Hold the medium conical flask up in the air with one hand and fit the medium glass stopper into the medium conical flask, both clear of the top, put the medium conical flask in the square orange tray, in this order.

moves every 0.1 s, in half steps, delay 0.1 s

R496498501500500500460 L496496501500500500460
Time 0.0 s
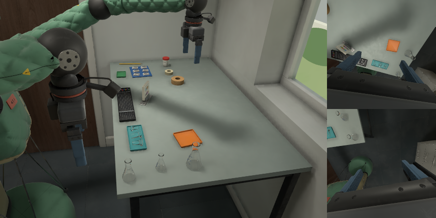C532 R452596358500600500529500404110e342556297 L528595495500600500529500404110e423559566

R500510510505494495460 L488506495500502498460
R508532523514484488460 L473520484500504498460
R514550532518478483463 L458538473501506496460
R515554533520476481500 L452546465501508496466
R514554538521476478500 L445554460501508496500e500512516
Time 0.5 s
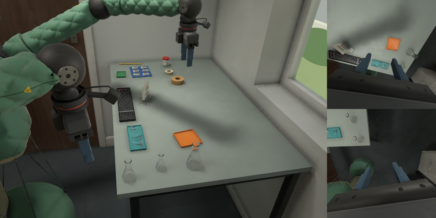C532 R455604362508599510540506409051e343564293 L522601491502600501526500403047e422560569

R514554538521476478500 L442556459499508496500e501510512
R514552538520476481500 L440556459499510496500
R514552538520474481500 L443556461499510496500
R514554538522474480500 L445558460501510496500
R513550536522476480500 L444558458501510496500e508516498
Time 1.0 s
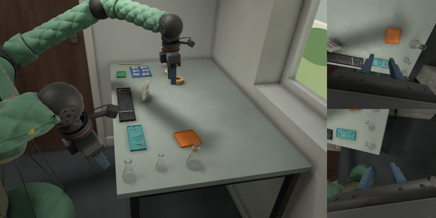C532 R459620372521592532562513422050e342580287 L508616480506600500518499402042e421562576

R512550538522476480500 L444560458501510496500e509516494
R510550541521476478500 L444560458499508496500e511518493
R512550538519476479500 L447562460499508496500e514522490
R512550540520474481500 L445564460499510494500e516522488
R510548541522476480500 L449562461500510494500e516522484
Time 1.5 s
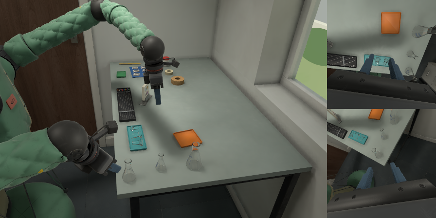C532 R463634382527580554580513441050e341590285 L494633469511599500509499400042e422564577

R510548541522476480500 L449562461501510496500e517522479
R510548541522476480500 L449566461501510496500e519524477
R511546543520476481500 L454568464499508496500e521528476
R509544545520476481500 L459566469499508496500
R507544546522474480500 L467560473501508496500
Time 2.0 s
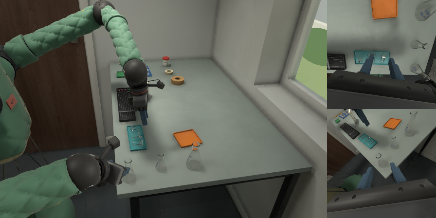C532 R466647393525562574592507463050e347600283 L482652459515599500501500400042e425568574

R507538546518478483500 L477550481501506496500
R509532543513484486500 L486544487500504498500
R505520530506492492500 L493528498
R500508516
L496498501
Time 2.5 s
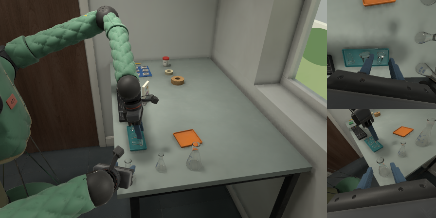C532 R469656403520550584597500477050e357608283 L478663455517599500497500400042e428574571

hold
R498496499
hold
R498496500
R496494501 L499494502
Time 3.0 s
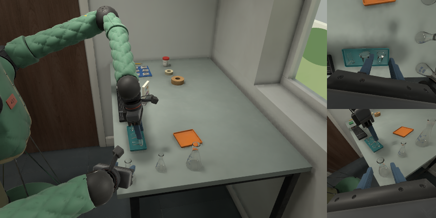C532 R469656402520550584597500477050e357608283 L478663455517599500497500400042e428574571

hold
hold
R499496502
hold
R499498504 L498502500e505506488
R500508518 L498520500e509516487
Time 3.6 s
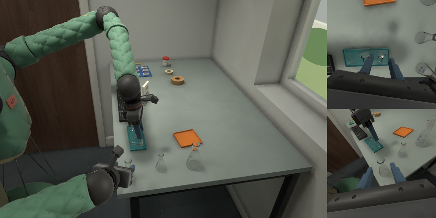C532 R469656403520550584597500477050e357608283 L478663455517599499497500400042e428574571

R504518534 L502536500e513526486
R506522542 L504544501e515532486
R505520538 L505540503e514530488
R502512526 L502528501e512524489
R500504516 L500514500
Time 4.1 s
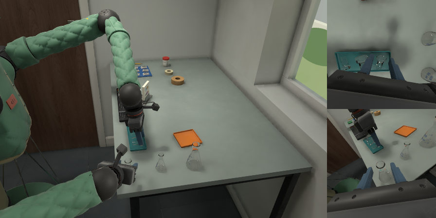C532 R470661410520550584597500477050e364611284 L479672455517599500497500400042e430578569

R498500509 L498506500
hold
hold
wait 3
R497496503
hold
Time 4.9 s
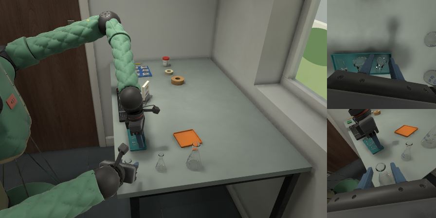C532 R471662412520550584597500477050e366611284 L479675455517599499497500400042e431579569

hold
R499496502500500500460 L496496501500500500460
R499496502500500500460 L496496501500500500460
R498496500500500500460 L499496502500500500460
R498496500500500498460 L499498502500500500461
R498496500500500498473
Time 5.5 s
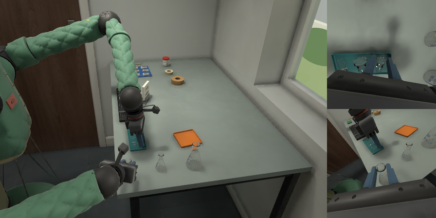C532 R471662412520550584597500477023e366611284 L479675455517599500497500400031e431579569

hold
hold
R499486502 L498480500500502498500
R499468504 L499452502499502496500
R502450510500494500500 L502432501495506487500e486470512
R506438517500484500500 L504426501490510476500e479464524
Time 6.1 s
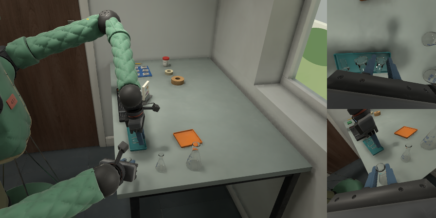C532 R471659412520550584597500477023e366611284 L479671455518598499496500400031e430577570

R515434525500476500500 L509426504486514468500e476468535
R522436532500472500500 L512428507485516467500e475474541
R531442542500470500500 L512426507485516465500e474478544
R534450545500472500500 L512428507485516465500e474482544
R537456548502472500500 L513428511485516467500e474490546
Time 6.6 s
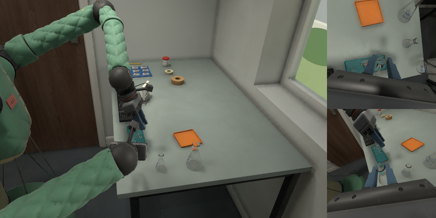C532 R476644419502550586600500497023e381616287 L482652456542589485483492402031e422567580

R539462550502472500500 L514428513485514467500e477498547
R542468551500472500500 L516428516485514465500e478506551
R544474551500472500500 L519430520485516465500e480514550
R544478553500472500500 L522432523485516467500e481522554
R544480553500472500500 L527436524485516467500e484534551
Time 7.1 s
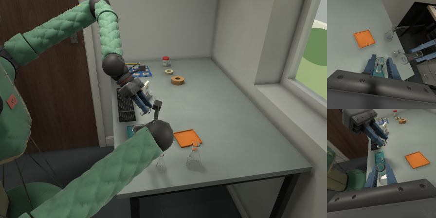C532 R487635432480550584597500523023e408623299 L487634459564569467466487407031e414565595

R544482553500472500500 L531438525485516465500e486546553
R544486551500474498500 L533444525485514467500
R544486553500472498500 L541446523485514465500
R547490554500472500500 L549454521485516465500
R547492554500472500500e587510592 L557464513485516465500
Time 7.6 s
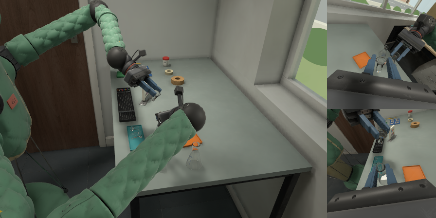C532 R500632445459550576588500547023e433628317 L496619466575543450450489414031e409576609

R546494552500472500500 L560474501485516465500
R543492547500474498500 L561480487485516465500
R537496542500478498500 L558488475485516465500e539648484
R529496534500482500500 L550496469486512468500e540640469
R524496529500484500500 L541502467490508476500e536618462
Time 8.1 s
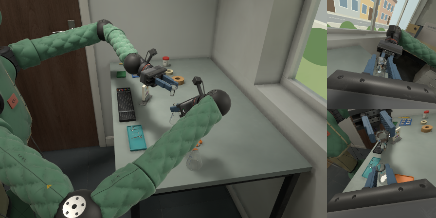C532 R512631458442550564574500567023e452630339 L512613464575512435435496424031e415603613

R515498519500490500500 L527502475493506487500
hold
R496498501 L498496499500500498500
R496494501
hold
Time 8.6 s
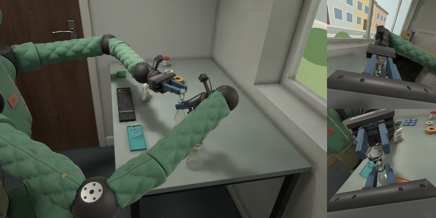C532 R516631462437550560569500573023e457629347 L519614460573500432432500427031e419619608

hold
hold
R498498500
hold
hold
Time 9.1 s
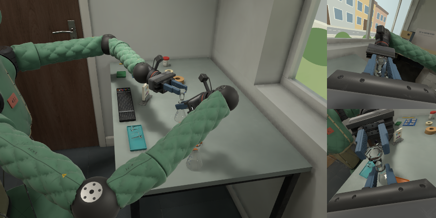C532 R516631462437550560569500573023e457629348 L519614459573501432432500427031e419618608

hold
L498502500500500502500
L499508502
L498512500500500502500
L498514500
L498516500
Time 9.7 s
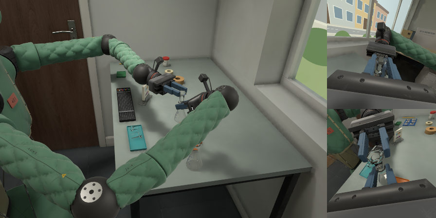C532 R516631462437550560569500573023e457629348 L519616459573502432432499427031e419619608

L497520503
L497524503
L499524502
L498518500
L498516500
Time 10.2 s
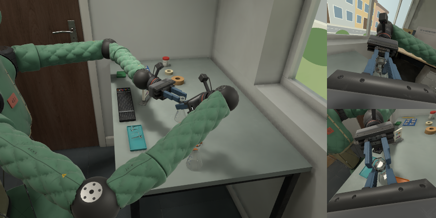C532 R516632462437550560569500573023e457629348 L519623459573502432432500427031e419626608

L498514500
L498516500
hold
hold
hold
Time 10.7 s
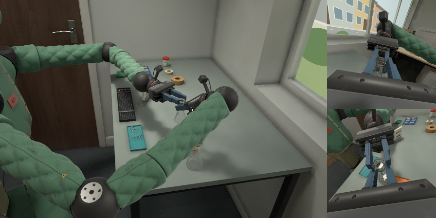C532 R516633462437551559569500573023e457630348 L519624460573500432432500427031e418630608

L498498500
L498490500e507472494
L498490500e505476497
Re507502513 Le505494495
hold
hold
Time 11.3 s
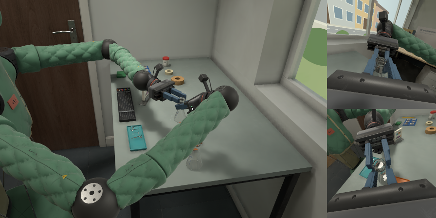C532 R516632462437550560569500573023e457630348 L519623459573502432432500427031e419626608

L498500500500500502513
hold
hold
hold
L493494504
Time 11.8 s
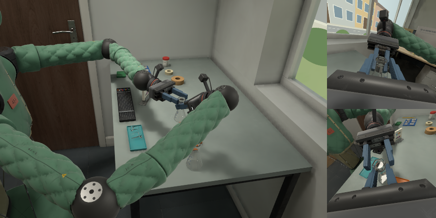C532 R516631462437550560569500573023e457629348 L519623459573502432432499427044e419625608

L478492520
R499500502 L460490537
R506516509 L447484550
R518536514 L441478552
R528560522 L452474545
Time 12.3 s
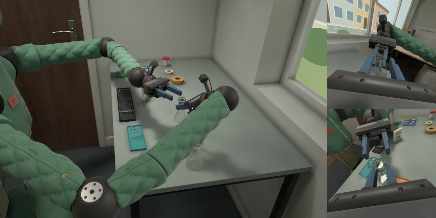C532 R517633462437550560569500573023e457630348 L512622466573502432432499427044e414624615

R533574525498500500500e523532550 L463476532e477484531
R533580523e522528548 L480484517e484490512
R527578518e519530545 Le497500503
R517566512e516530537
R509550510
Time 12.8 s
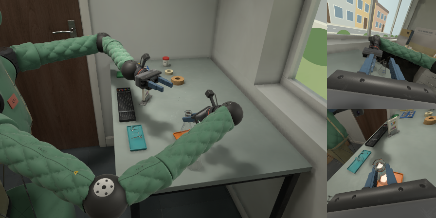C532 R525652467437550559569501573023e461637356 L505618473573502432432499427044e407621623

R501532506 L496496499
R499518502
R498504500 L496496501
hold
hold
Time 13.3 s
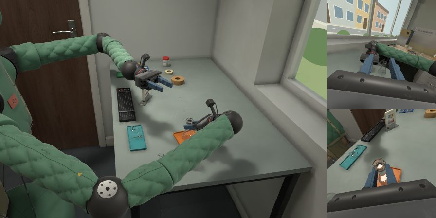C532 R527661469437550559569501573023e461640358 L504618473573502432432499427044e407621623

hold
R498498500500500500525
hold
hold
hold
hold
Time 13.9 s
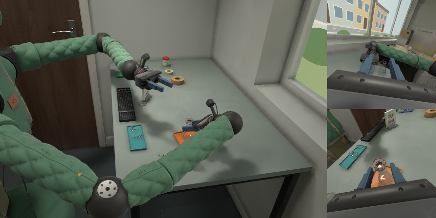C532 R527661469437550559569501573048e461641358 L504618473573502432432499427044e407621623

hold
R508484492
R527464475
R542442461
R547428455e520464532
R547424455
